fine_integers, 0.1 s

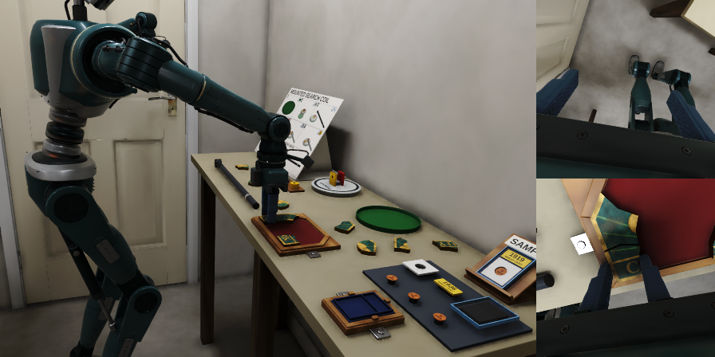R 296 -582 29, 0 0 -100, -31 -95 0, 35. L 316 281 277, 1 1 -100, 0 -100 -1, 110. Base. Camera -241 -1322 392, 56 78 -29, 82 -57 5
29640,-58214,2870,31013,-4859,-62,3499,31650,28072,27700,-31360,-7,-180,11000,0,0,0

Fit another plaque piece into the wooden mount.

29639,-58214,2870,31019,-4854,-51,4999,31645,28088,27696,-31362,-7,-181,11000,0,-5,0
